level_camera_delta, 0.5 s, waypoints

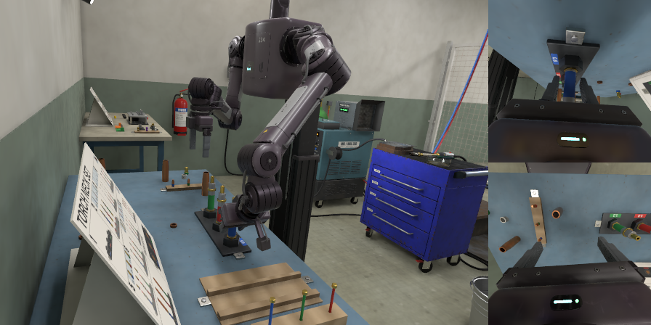R -137 251 1090, 0 100 0, 49 0 -87, 110. L -3 379 777, -29 69 66, -92 0 -40, 40. Base. Camera 434, 2 25 97, 100 -8 0

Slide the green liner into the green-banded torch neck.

R500500500500500500500 L506488488500500500500 B500500500
